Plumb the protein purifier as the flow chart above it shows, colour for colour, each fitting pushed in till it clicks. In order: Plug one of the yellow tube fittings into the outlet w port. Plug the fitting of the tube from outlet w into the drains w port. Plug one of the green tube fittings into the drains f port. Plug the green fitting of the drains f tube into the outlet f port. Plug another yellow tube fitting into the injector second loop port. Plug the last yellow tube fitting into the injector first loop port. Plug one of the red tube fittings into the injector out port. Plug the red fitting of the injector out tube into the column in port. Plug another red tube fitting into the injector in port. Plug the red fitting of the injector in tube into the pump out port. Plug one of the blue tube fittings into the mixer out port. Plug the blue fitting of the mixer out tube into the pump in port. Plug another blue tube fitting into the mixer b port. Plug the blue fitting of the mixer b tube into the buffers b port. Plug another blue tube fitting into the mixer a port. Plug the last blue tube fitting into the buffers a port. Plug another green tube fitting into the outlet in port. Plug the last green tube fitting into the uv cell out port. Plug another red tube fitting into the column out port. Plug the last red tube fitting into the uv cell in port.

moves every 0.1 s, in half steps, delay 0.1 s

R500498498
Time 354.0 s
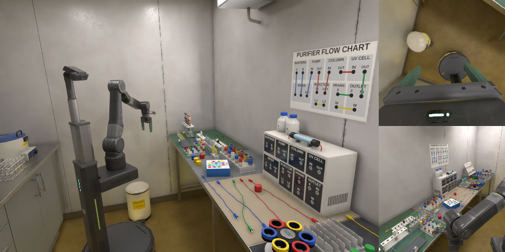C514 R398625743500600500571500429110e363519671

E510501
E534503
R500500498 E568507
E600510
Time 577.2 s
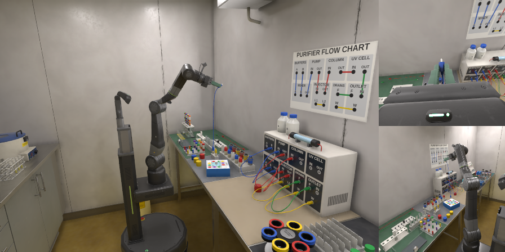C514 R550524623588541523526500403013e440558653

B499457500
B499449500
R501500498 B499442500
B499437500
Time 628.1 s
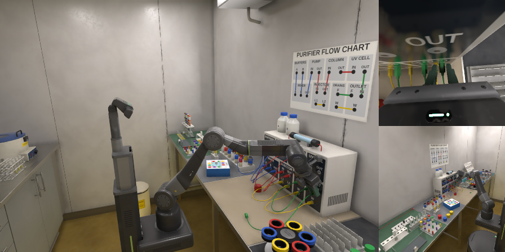C514 R641644485550586513527499404023e527580514

hold
hold
hold
hold
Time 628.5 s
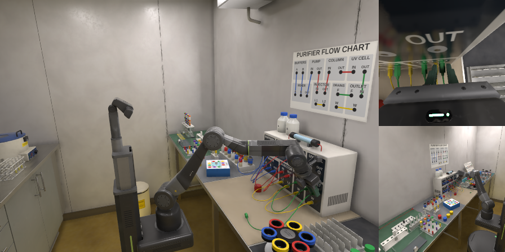C514 R640644485550585513527499404023e526580514

hold
R490488499
R480476497
R460462495500496500500
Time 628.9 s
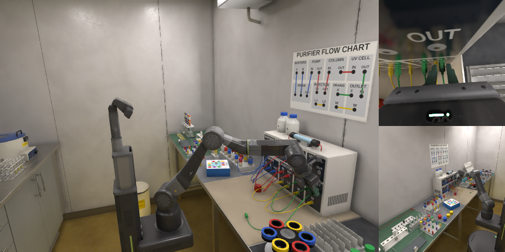C514 R639643484550585513527499404023e525579514

R440458493500490500503
R413458492500482500500
R394468491500472500500
R383480496499460502500
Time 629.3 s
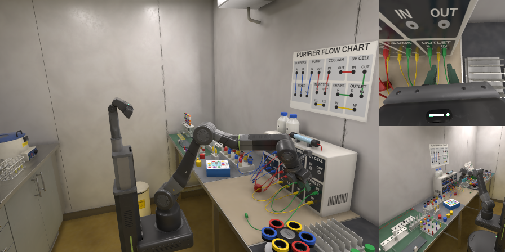C514 R625635482549585518536499407026e515573514

R379490502499450502500
R379496508499444502500
R379496510499442502500
R381496510499440502500
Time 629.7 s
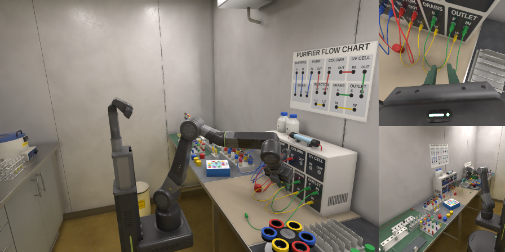C514 R599633482539586534567499426026e501566513

R381496510499438502500
R383500509499440502500
R388506508499444502500
R405522507499452504500
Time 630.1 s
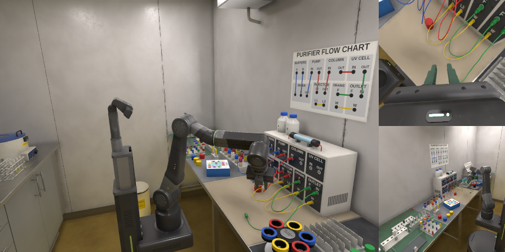C514 R574633484521586547592499461026e491562513

R426542506499464504500
R455566504499478502500
R476580504500488500500
R491578502
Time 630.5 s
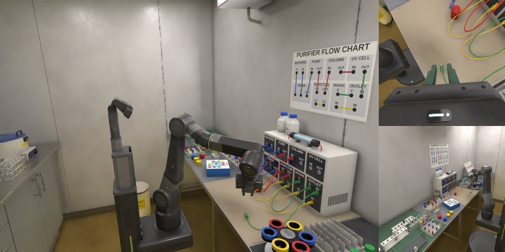C514 R561643484509586550599500483026e488561513

R498564501
R499538502
R498518501
hold
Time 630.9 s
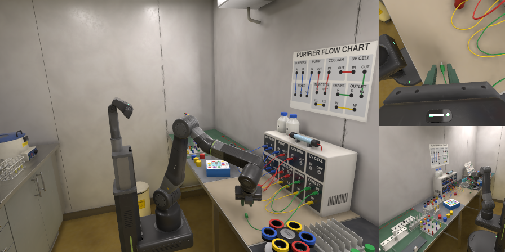C514 R561655484508586550599500484026e493563510

R499502502
R499500502
hold
hold
R498512501500498500500
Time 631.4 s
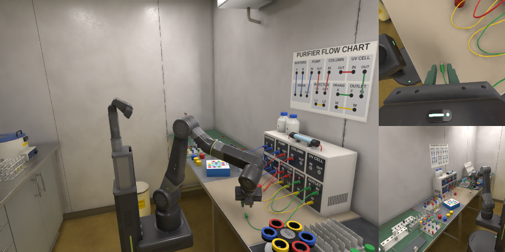C514 R561656484508586550599500484026e493563510

R498526499500496500500
R499540498499492502500
R499548498498492501500
R500546500498494499500
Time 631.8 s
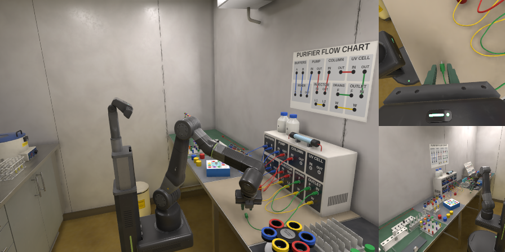C514 R560661484506586550599500487026e496564509

R499534502
R499522502
R499510502
hold
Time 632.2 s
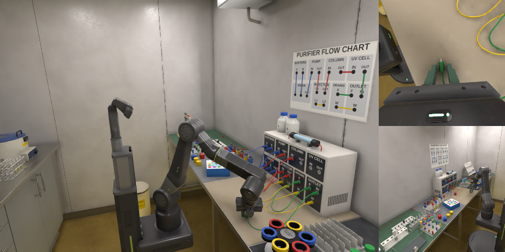C514 R561669484505587550599500490026e499566507

R498500501
R498500501500500500474
hold
hold
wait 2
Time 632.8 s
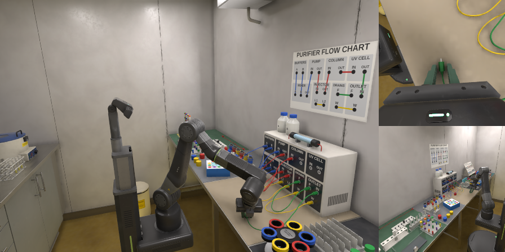C514 R561670484505587550599500490026e500566506

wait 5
R499500502
hold
hold
R499484502
R499466502
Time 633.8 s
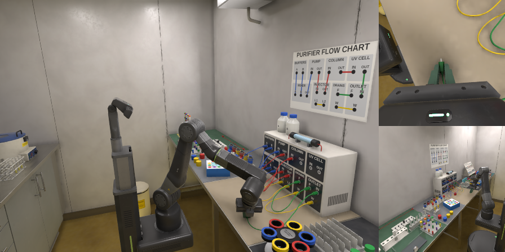C514 R561670484505587550599500490013e500566506

R499442502
R498422501
R498406501
R499400502
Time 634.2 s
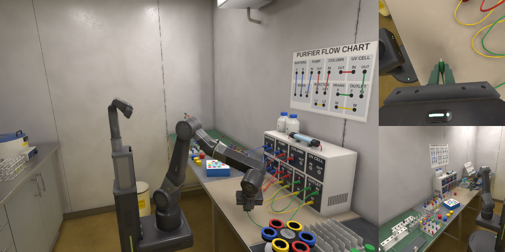C514 R561658484505587549599500490013e495564509

R510402501500506500500
R525410501500512500500
R549426501500526500500
R571442499502538499500
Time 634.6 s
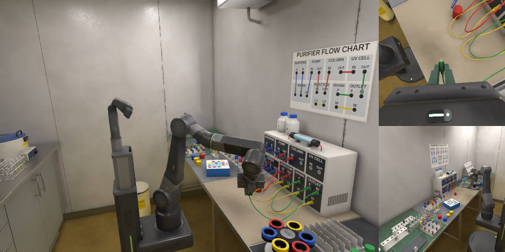C514 R563638483507587549599500485013e490562513

R590456498502548499500
R603462496501554498500
R609466497500558500500
R609466497500558500500
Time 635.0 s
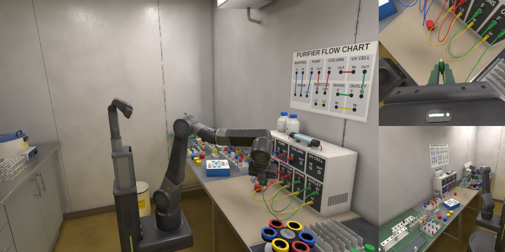C514 R582627483523587544589500454013e494563512

R609466497499558498500
R609466495499558498500
R607468497499558498500
R604470498499554498500
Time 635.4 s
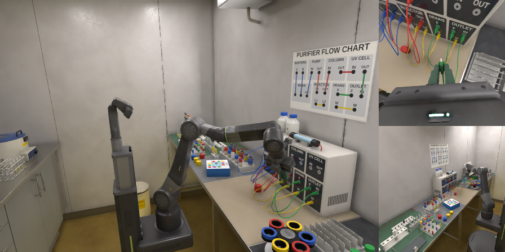C514 R608619482540587529557501418013e505568513

R593478501499546498500
R581490502501536498500
R557500504501522498500
R536506504500510500500
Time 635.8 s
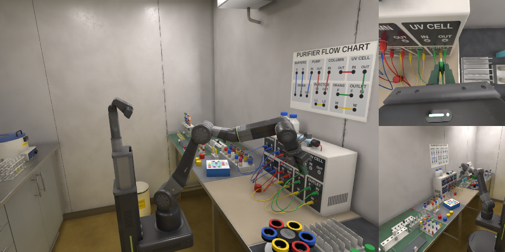C514 R626616482547587516531500405013e515572514

R517504505
R507502504
hold
R498500501
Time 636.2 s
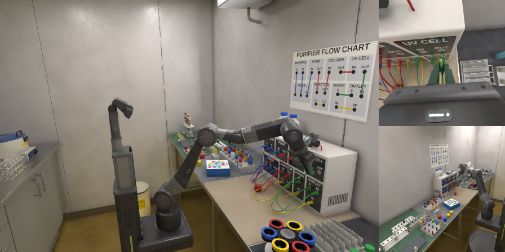C514 R632617483548587514527500404013e519575514

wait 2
R498498501
hold
R499498502498502499500
R506498500498504499500
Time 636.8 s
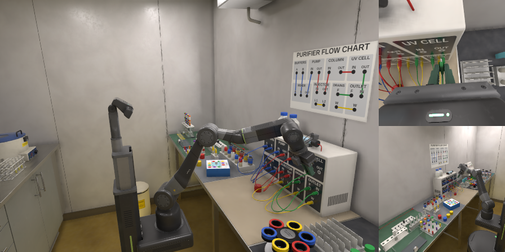C514 R632617483548587514527500404013e519575514

R514500502498504499500
R518500503500504500500
R517498505
R515496506
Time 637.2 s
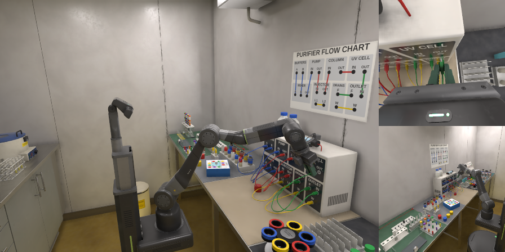C514 R636617483548587511524500403013e523577514

R513498506
R511498505501500498500
R512498503
R515500504
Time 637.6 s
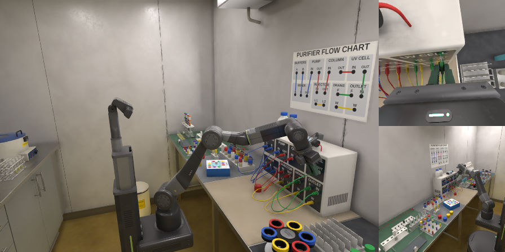C514 R638617484548587512524500403013e525579514

R519500505499500496500
R521500506500500494500
R525500507
R529502508
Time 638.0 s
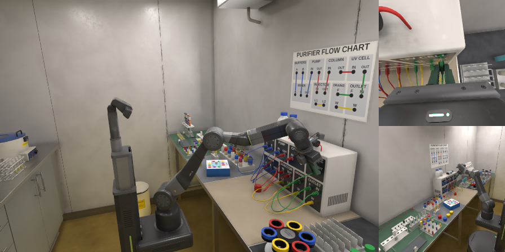C514 R638617484547587512524500403013e527581514

R533502509501502490500
hold
hold
hold
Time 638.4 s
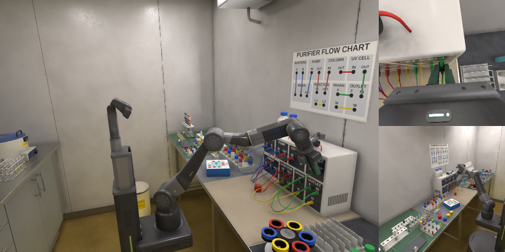C514 R640617484548587512524500403013e528581514

R512502503
R500502500500500492510
R498500501
R499500502501500496500
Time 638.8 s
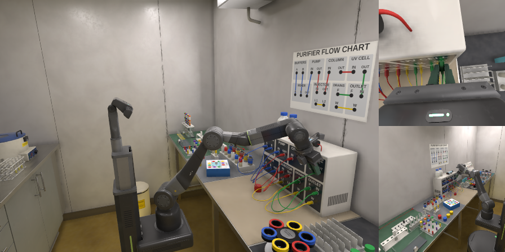C514 R640617484550586512524499403013e526580514

hold
hold
hold
hold
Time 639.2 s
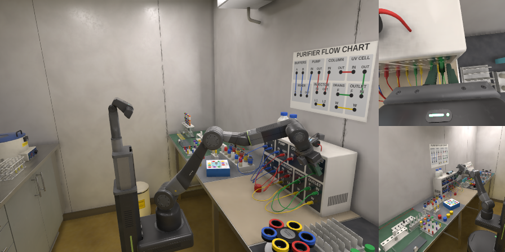C514 R640618484550586512524499403023e526579514

hold
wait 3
R496496501
hold
hold
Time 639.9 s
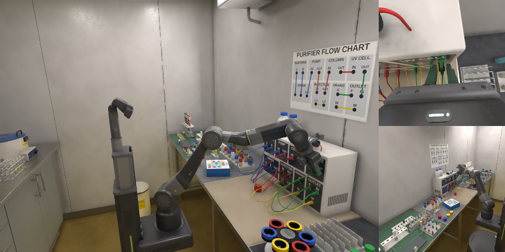C514 R640618484551585512524499403023e525579514

hold
R489488501
R481478501
R466464503500504500500
R451458511500508500509
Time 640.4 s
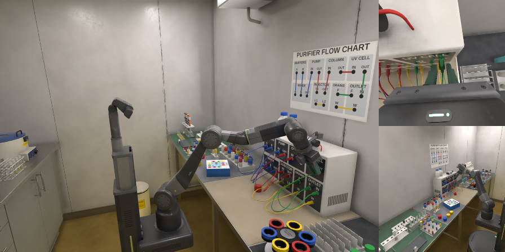C514 R638616484551585512524499403023e523578514

R435458534502516501500
R426468558502526501500
R424480580502534501500
R424492595504538501500
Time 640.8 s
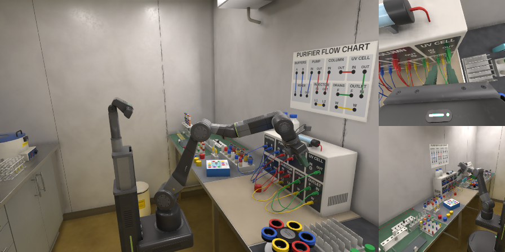C514 R626608490552585507512501401023e509568520

R424498599504542501500
R424498601504542501500
R423498603504542501500
R424498601506542502500
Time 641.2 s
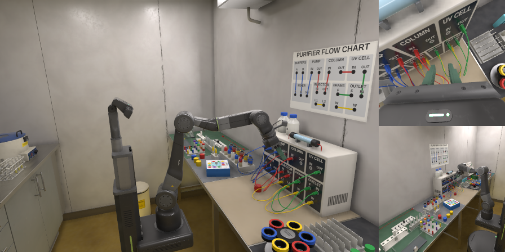C514 R609607511552585493482503402032e488560530

R426500602506542502500
R426500602504544499500
R426500602504544499500
R424500599504542499500
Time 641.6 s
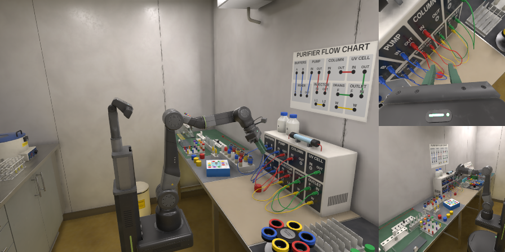C514 R593607533547586480453506412032e474557534

R427500598504542499500
R432500595505540497500
R442500579504534499500
R454500560504526501500
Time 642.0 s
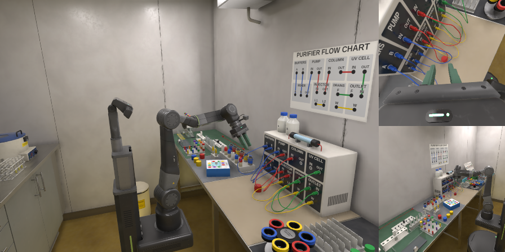C514 R577607554541585468428509431032e469557535

R473500538504516501500
R486500519502508501500
R494500507502504501500
hold
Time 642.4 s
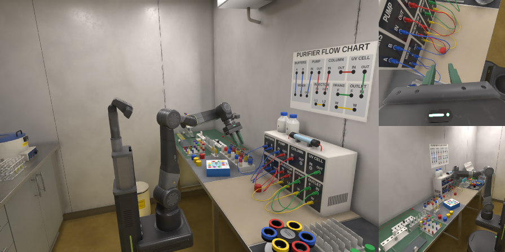C514 R570607563537586464420510441032e470557537

hold
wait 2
R501500498
R501502496
hold
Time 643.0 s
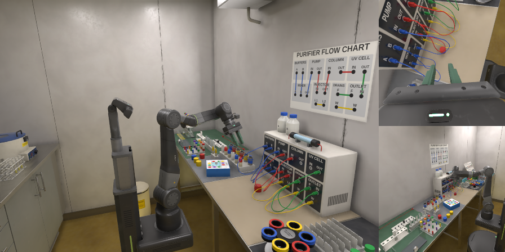C514 R570607563537586465419510442032e470557537

R501500498
hold
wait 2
B500504500
B500511500
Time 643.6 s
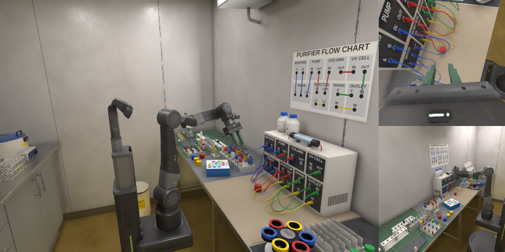C514 R571607563537586465419510442032e470557537

B501520500
B501528500
B501535500
B501542500
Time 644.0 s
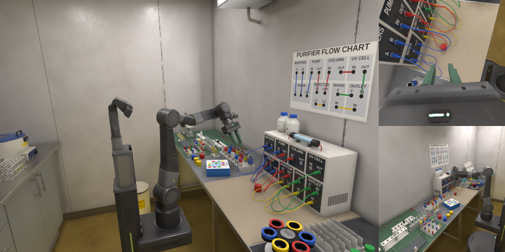C514 R569607570536586465419510442032e468557545

B501549500
B501554500
B502559501
B502563501
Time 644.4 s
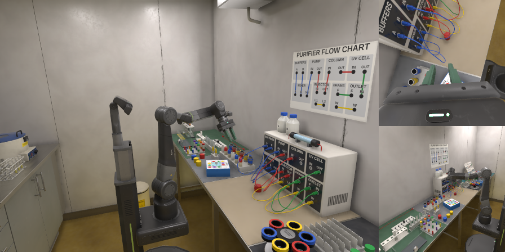C514 R563607590536586465419510442032e463557564

B502567500
B502570500
B502571500
B502572500
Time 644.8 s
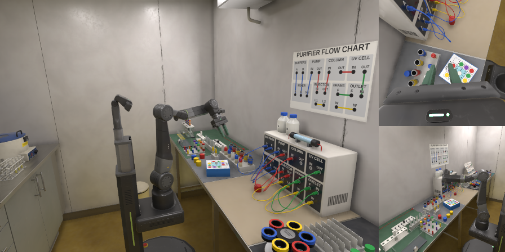C514 R555607621537586465420510442032e454557599

B502572500
B502571500
B501568500
B501565501
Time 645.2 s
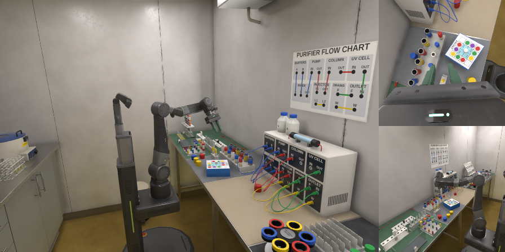C514 R548607648537586465420510442032e448557622

B502562501
B502558500
B502552500
B501545500
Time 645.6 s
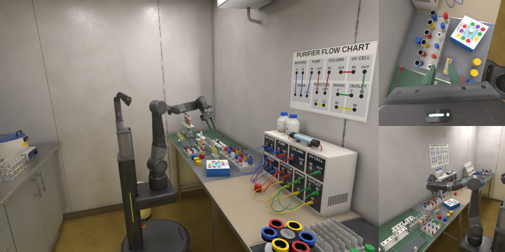C514 R541607674537586465420510441032e441557648

B501539500
B501532500
B501524500
B500516500
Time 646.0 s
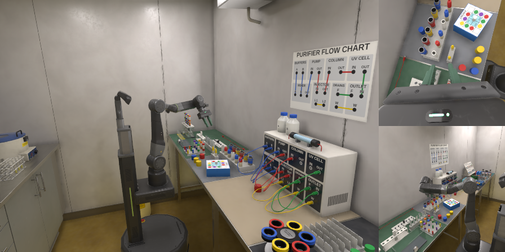C514 R536607691537586465420510441032e436557665

B500508500
hold
hold
R514504502500498500503
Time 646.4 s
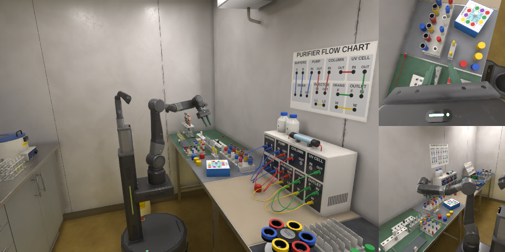C514 R535607695537586465420510441032e435557669

R533510509498494499500
R560520515498490501500
R580524518496488501500
R597530523496486501500
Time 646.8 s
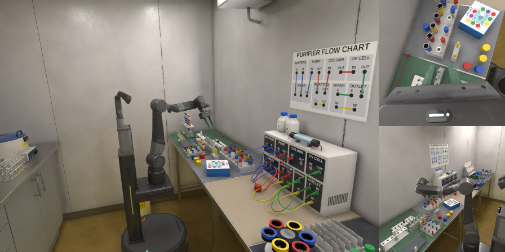C514 R542609697538586465422509438035e440558673

R605534526496484501500
R609536527494482498500
R609534527494482498500
R608532529496482499500
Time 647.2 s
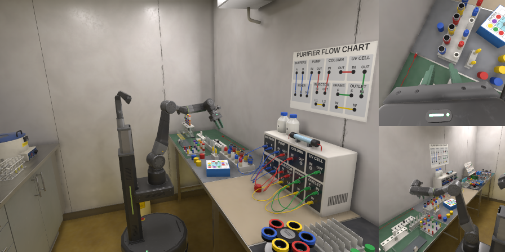C514 R565617702541585467430506429035e458564683

R609534527496482499500
R609534527494482498500
R609534527494482498500
R604536527494484498500
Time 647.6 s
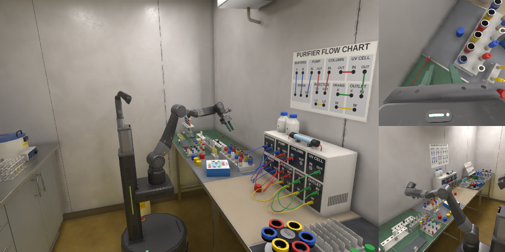C514 R588624709545584469439503421035e477575692

R597540525496488499500
R576550519500498500500
R555562511501508502500
R529574506503518505500
